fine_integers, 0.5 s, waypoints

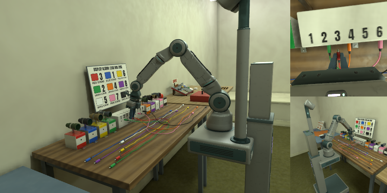R 604 127 60, 25 1 -97, 4 -100 0, 10. Base. Camera -228 1177 440, 55 -81 -18, -83 -55 -5
60357,12741,6045,-31054,-626,-3993,1036,0,0,0

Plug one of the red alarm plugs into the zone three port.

60916,12564,5515,-31064,-643,-3967,0,-7,1,3
